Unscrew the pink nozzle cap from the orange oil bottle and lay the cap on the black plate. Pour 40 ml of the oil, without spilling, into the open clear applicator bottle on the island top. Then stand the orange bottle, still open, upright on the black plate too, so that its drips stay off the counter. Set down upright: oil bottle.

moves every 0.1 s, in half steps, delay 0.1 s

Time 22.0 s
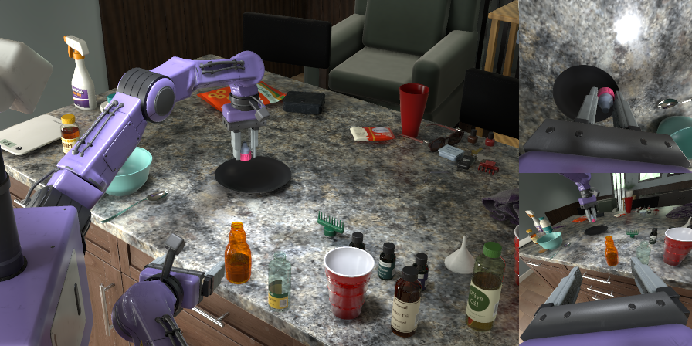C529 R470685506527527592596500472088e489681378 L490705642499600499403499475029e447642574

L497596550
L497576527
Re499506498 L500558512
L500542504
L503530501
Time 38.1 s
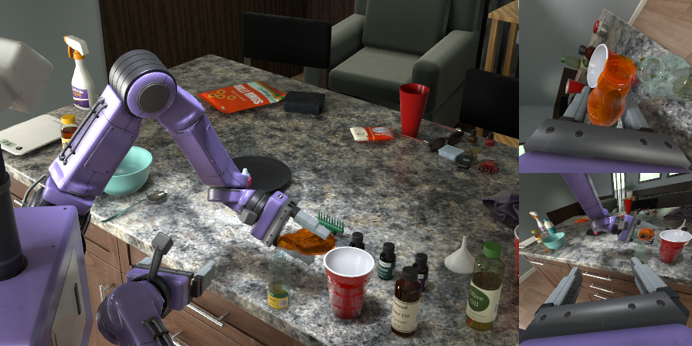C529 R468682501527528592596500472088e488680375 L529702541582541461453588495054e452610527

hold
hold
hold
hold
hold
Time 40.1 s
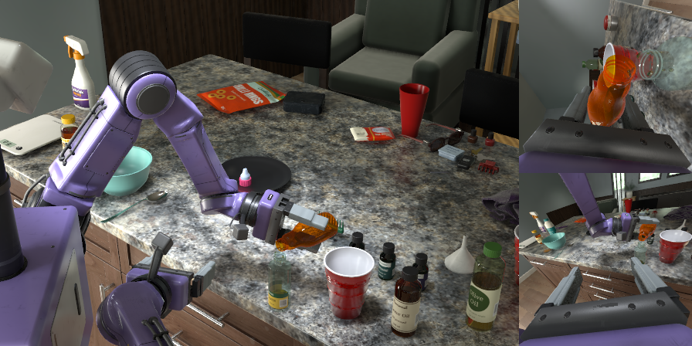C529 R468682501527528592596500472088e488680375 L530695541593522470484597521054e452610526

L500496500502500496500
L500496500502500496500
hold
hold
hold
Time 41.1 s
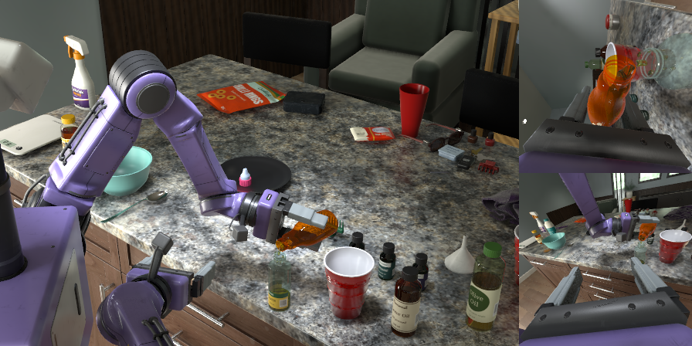C529 R468682501527528592596500472088e488680375 L530694541593520470486597522054e452610527

L500498500502500499500
hold
hold
L498500501498500501500
L498510501492500509500
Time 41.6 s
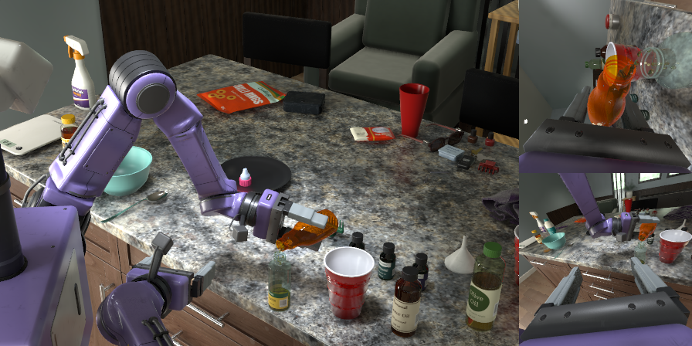C529 R468682501527528592596500472088e488680375 L531694542593520470487596523054e452610527

L498520501483500519500
L499526498478500526500
L499528498475500533500
L496528498473500534500
L495526496473500534500e504500491
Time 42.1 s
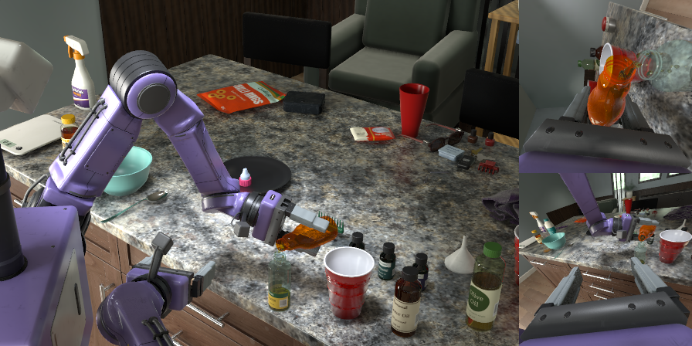C529 R468682501527528592596500472088e488680375 L530698541590528467475596513054e452610527

L493524495473500534500
L492520493473500534500
L492518493473500534500
L489516493475500533500
L493510495484500523500
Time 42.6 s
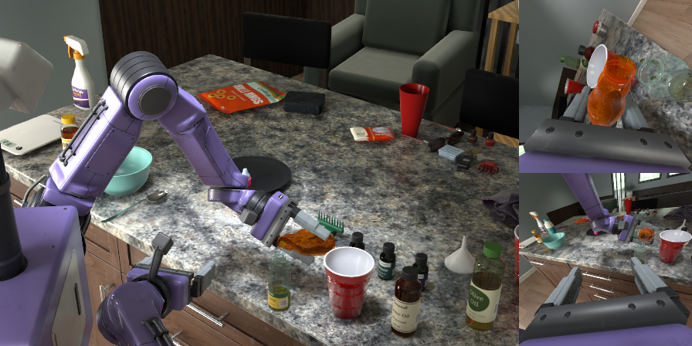C529 R468682501527528592596500472088e488680375 L529702540582542461453588495054e453610526

L496506498491500512500
hold
hold
hold
hold
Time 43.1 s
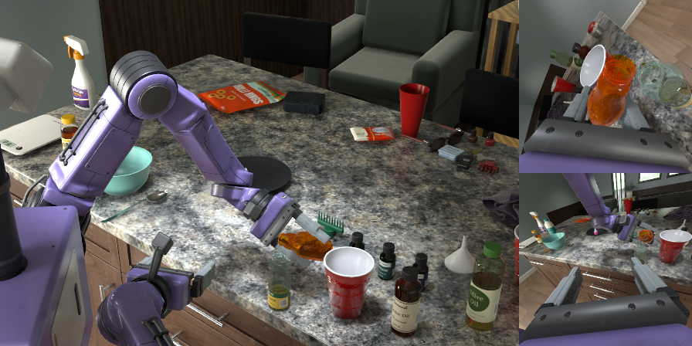C529 R468682501527528592596500472088e488680375 L528704540577547457444582489054e453610527

hold
L495498512497500502500
L492496530494500506500
L486492564489498513500e498506532
L481490594483496522500e499510547
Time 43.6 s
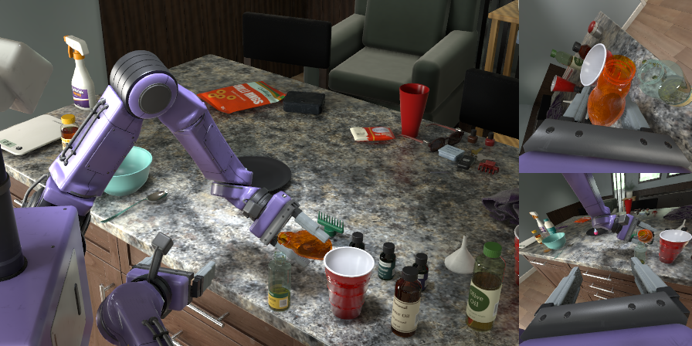C529 R468682501527528592596500472088e488680375 L528704541577547457443581487054e452610528

L477490615476490530500e497514555
L475492623471482533500e496516560
L475494621467474535500e494518557
L478494613466470534500e494518554
L480494604465468532500e493518552
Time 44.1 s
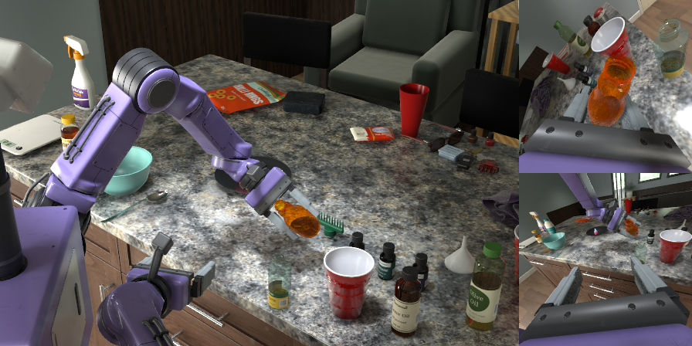C529 R468682501527528592596500472088e488680375 L524702563571553454431566470054e452613539

L482496601466466529500e492520551
L483498598465464527500e491522552
L483498598464462526500e491524552
L484498595463462524500e487526554
L484498595463462519500e486528555
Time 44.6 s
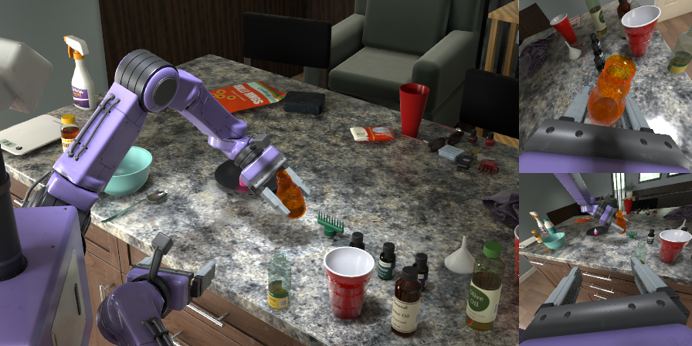C529 R468682501527528592596500472088e488680375 L520701585570557457431537437054e450618552

L485500597463460517500e484532556
L485500601464458514500e483534554
L485500606465456511500e480536553
L484498611468454509500e479536552
L483498621474452506500e480536549
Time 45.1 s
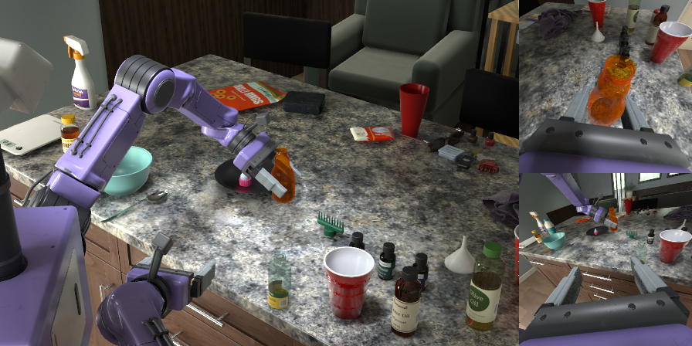C529 R468682501527528592596500472088e488680375 L517701605575555463450511414054e446625563

L481498634480450502500e481538546
L479500642488448500500e484540544
L478502649496450500500e486546540
L477506652500454500500e487556542
L476512650502460499500e487574549
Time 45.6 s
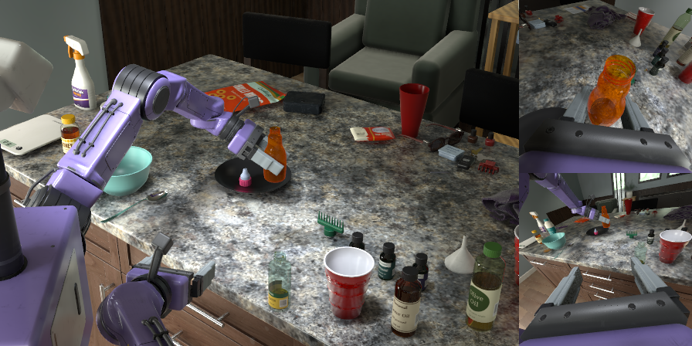C529 R468682501527528592596500472088e488680375 L513701630583553481478500402054e443632570

L479526642502470499500e482600557
L481542627e477632560
L483552598502490499500
L485556566
L487548538
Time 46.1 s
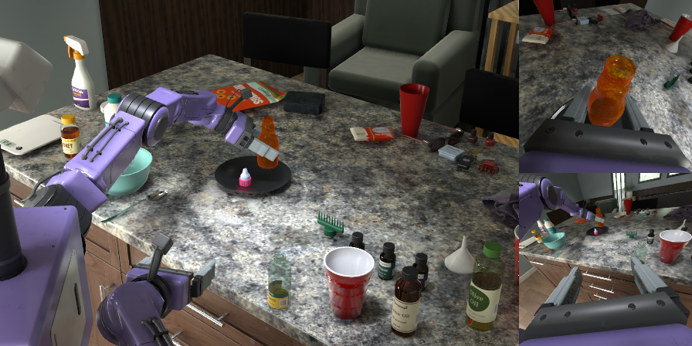C529 R468682501527528592596500472088e488680375 L510708657584553497496499400054e440653582

L492538518
L497528506
L499524503
L500520500
L500514500
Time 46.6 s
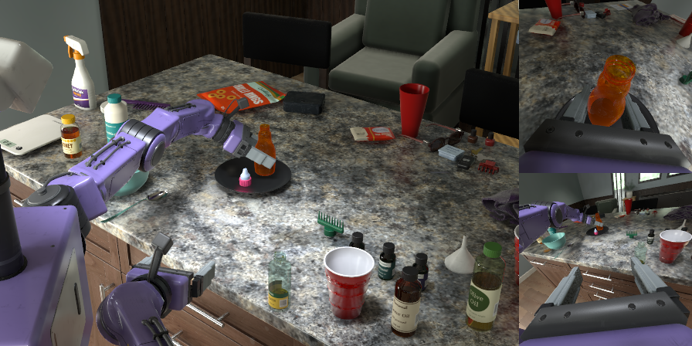C529 R468682501527528592596500472088e488680375 L508716662585553498498500400054e437668584

L499508498
L499502498
hold
hold
hold
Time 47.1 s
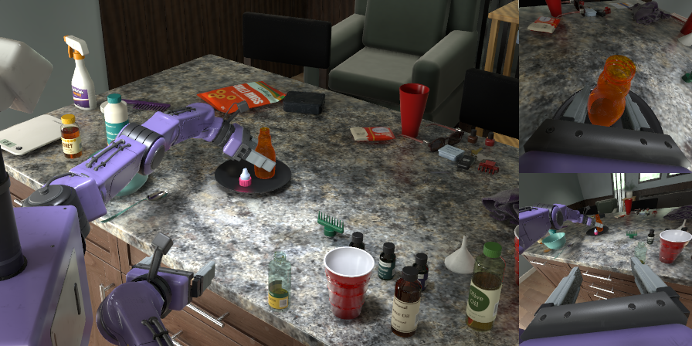C529 R468682501527528592596500472088e488680375 L508717662585553498498500400054e437669584

L500500500500500500524
hold
hold
hold
L493494500
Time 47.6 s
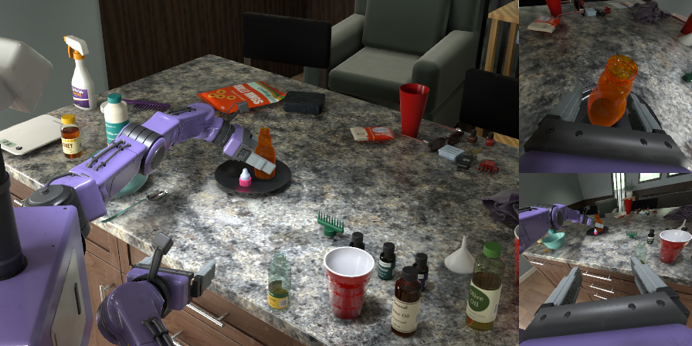C529 R468682501527528592596500472088e488680375 L508718662585553498498500400078e437669584

L478486499
L459470501
L438452501
L428434500
L426422499
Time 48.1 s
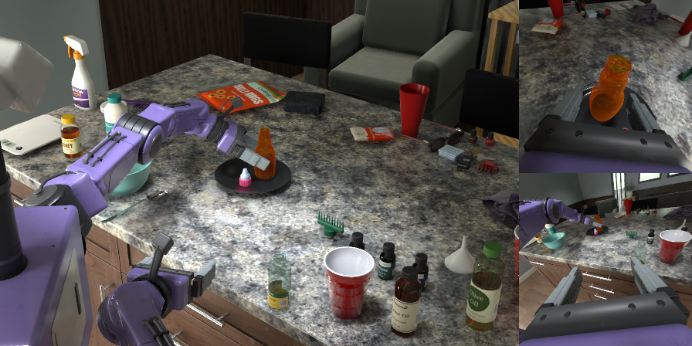C529 R468682501527528592596500472088e488680375 L501713662585553498498500400078e434657585

L430412499e474420487
L440404500e480430486
L452408500
L465418500
L477442500
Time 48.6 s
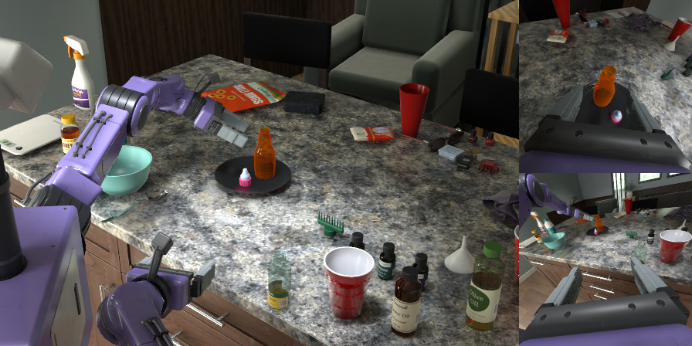C529 R468682501527528592596500472088e488680375 L490697662585553499498500400078e430645583

L488466500
hold
hold
hold
hold
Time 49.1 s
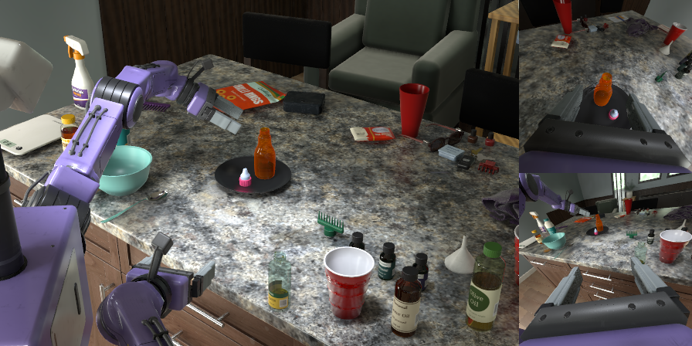C529 R468682501527528592596500472088e488680375 L487690662585553498498500400078e429642582

hold
hold
hold
hold
hold
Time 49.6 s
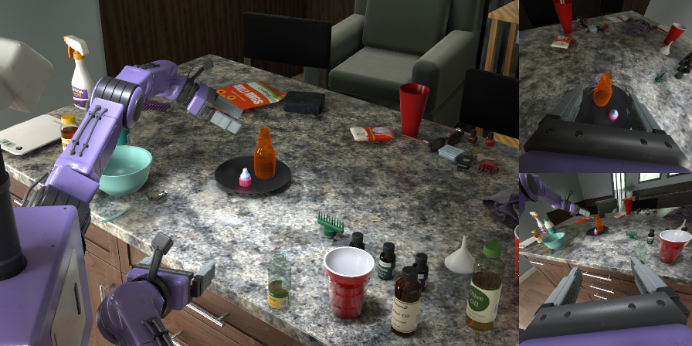C529 R468682501527528592596500472088e488680375 L487689662585553498498500400078e429642582

hold
hold
hold
hold
hold
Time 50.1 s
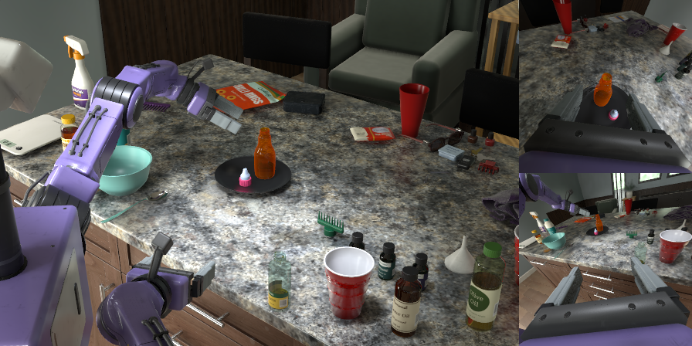C529 R468682501527528592596500472088e488680375 L487689662585553498498500400078e429642582

hold
hold
hold
hold
hold
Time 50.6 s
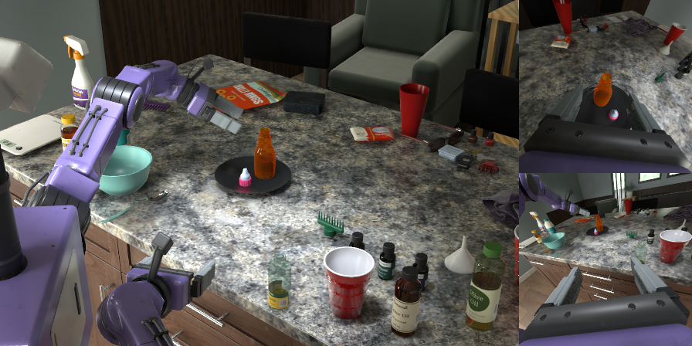C529 R468682501527528592596500472088e488680375 L487689662585553498498500400078e429642582

done
